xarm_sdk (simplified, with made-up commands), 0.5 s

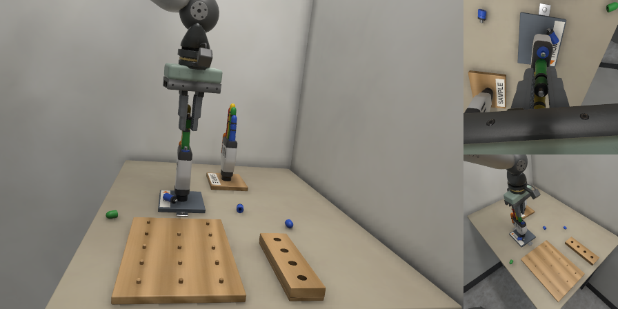R 606 62 184, -2 9 -100, -97 -25 0, 15. Base. Camera 577 -678 281, 17 96 -20, 98 -15 10
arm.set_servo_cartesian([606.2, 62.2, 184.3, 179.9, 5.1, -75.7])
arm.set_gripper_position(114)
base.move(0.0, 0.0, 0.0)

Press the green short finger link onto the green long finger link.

arm.set_servo_cartesian([606.5, 62.6, 199.8, 179.9, 5.1, -75.7])
arm.set_gripper_position(0)
base.move(0.0, -0.1, 0.0)
